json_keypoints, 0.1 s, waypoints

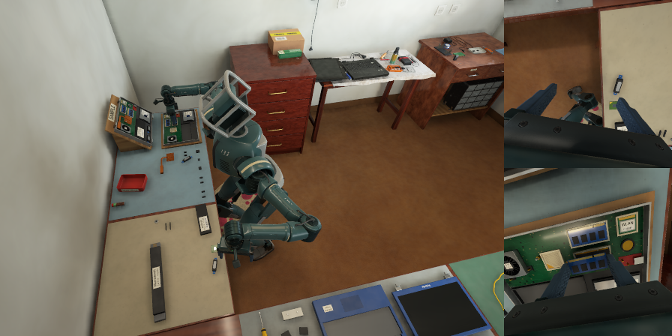R 203 -628 48, 0 1 -100, -26 -97 0, 67. L 265 459 142, -1 0 -100, 83 -56 -1, 110. Base. Camera 434 920 1228, -31 -59 -75, -88 47 0
{"right": {"points": [202.8, -628.2, 168.2, 213.8, -585.6, 48.5, 191.4, -669.6, 48.0]}, "left": {"points": [266.1, 459.7, 261.8, 318.7, 422.7, 141.4, 211.1, 495.7, 142.2]}, "base": [0.0, 0.0, 0.000]}

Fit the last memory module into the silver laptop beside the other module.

{"right": {"points": [199.9, -636.7, 160.9, 211.6, -596.5, 40.8, 188.9, -678.2, 41.1]}, "left": {"points": [265.6, 459.8, 261.5, 318.7, 423.1, 141.2, 211.0, 496.0, 141.8]}, "base": [0.4, -0.4, 0.000]}
